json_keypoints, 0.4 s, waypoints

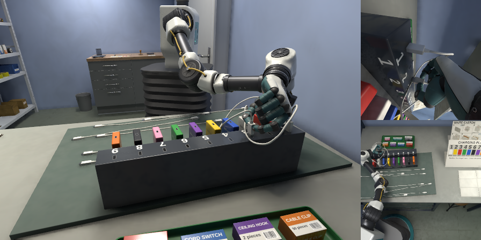R 349 -740 145, -70 -46 -55, 53 -85 4, 4, tips 17 33 107, 18 60 109, 6 45 63, -10 43 56, -22 42 51. Base. Camera 320 -1191 347, -25 89 -39, 96 27 -2
{"arm": {"points": [432.8, -685.4, 211.0, 342.6, -730.2, 144.7, 355.1, -750.5, 145.6], "thumb": [17.4, 33.5, 106.9], "index": [18.1, 59.7, 108.8], "middle": [6.3, 44.9, 62.7], "ring": [-9.9, 42.8, 55.8], "little": [-21.8, 41.9, 50.6]}, "base": [0.0, 0.0, 0.000]}

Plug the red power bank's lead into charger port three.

{"arm": {"points": [432.9, -685.1, 204.9, 343.5, -731.2, 138.7, 354.1, -748.2, 139.4], "thumb": [20.6, 56.9, 91.4], "index": [23.5, 36.5, 90.8], "middle": [6.3, 44.9, 62.6], "ring": [-10.0, 42.9, 55.6], "little": [-21.5, 41.5, 51.0]}, "base": [0.1, 0.0, 0.000]}
